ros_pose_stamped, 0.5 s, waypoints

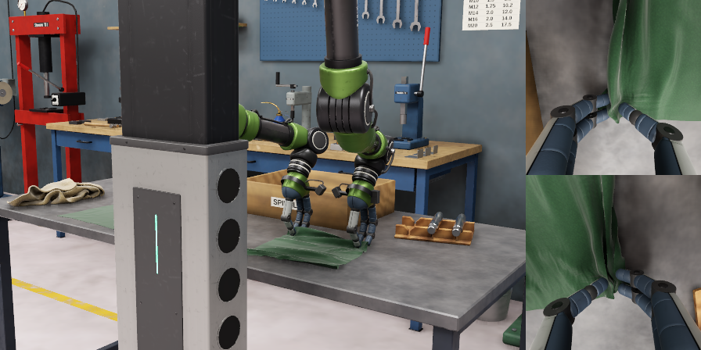R 406 -114 16, 3 0 -100, 100 0 3, 11, tips 0 -16 144, 12 12 146, -12 13 146. L 406 79 16, 3 0 -100, -100 0 -3, 10, tips 0 16 144, 12 -12 146, -12 -11 146. Base. Camera -1011 -862 458, 79 59 -17, 60 -80 0
right_pose: {position: {x: 0.4057, y: -0.1143, z: 0.0165}, orientation: {x: 0.706, y: 0.708, z: 0.012, w: 0.011}}
right_gripper: {position: 0.0113}
right_thumb: {thumb_x: 0.0000, thumb_y: -0.0159, thumb_z: 0.1442}
right_index: {index_x: 0.0115, index_y: 0.0120, index_z: 0.1460}
right_middle: {middle_x: -0.0115, middle_y: 0.0131, middle_z: 0.1456}
left_pose: {position: {x: 0.4058, y: 0.0787, z: 0.0164}, orientation: {x: -0.707, y: 0.707, z: -0.011, w: 0.010}}
left_gripper: {position: 0.0101}
left_thumb: {thumb_x: 0.0000, thumb_y: 0.0156, thumb_z: 0.1442}
left_index: {index_x: 0.0115, index_y: -0.0121, index_z: 0.1461}
left_middle: {middle_x: -0.0115, middle_y: -0.0112, middle_z: 0.1461}
base: {forward: 0.0000, left: 0.0000, turn_left: 0.000}

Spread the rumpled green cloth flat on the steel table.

right_pose: {position: {x: 0.4232, y: -0.1148, z: 0.0155}, orientation: {x: 0.706, y: 0.708, z: 0.012, w: 0.011}}
right_gripper: {position: 0.0633}
right_thumb: {thumb_x: 0.0000, thumb_y: -0.0441, thumb_z: 0.1448}
right_index: {index_x: 0.0115, index_y: 0.0349, index_z: 0.1463}
right_middle: {middle_x: -0.0115, middle_y: 0.0356, middle_z: 0.1465}
left_pose: {position: {x: 0.4233, y: 0.0790, z: 0.0153}, orientation: {x: -0.707, y: 0.707, z: -0.011, w: 0.010}}
left_gripper: {position: 0.0633}
left_thumb: {thumb_x: 0.0000, thumb_y: 0.0452, thumb_z: 0.1445}
left_index: {index_x: 0.0115, index_y: -0.0345, index_z: 0.1464}
left_middle: {middle_x: -0.0115, middle_y: -0.0344, middle_z: 0.1469}
base: {forward: 0.0001, left: 0.0000, turn_left: 0.000}
